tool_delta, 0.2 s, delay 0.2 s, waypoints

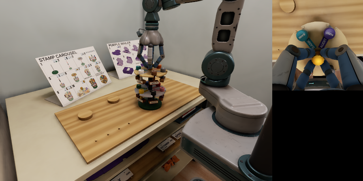R 67 211 737, -1 100 1, 99 1 -16, 23, tips 0 -21 157, 22 0 157, 0 21 158, -21 0 157. Base. Camera 452, -1 43 90, 100 2 0

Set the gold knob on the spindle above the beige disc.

R500500501500500476514t500492500i508500500m500508500r492500500
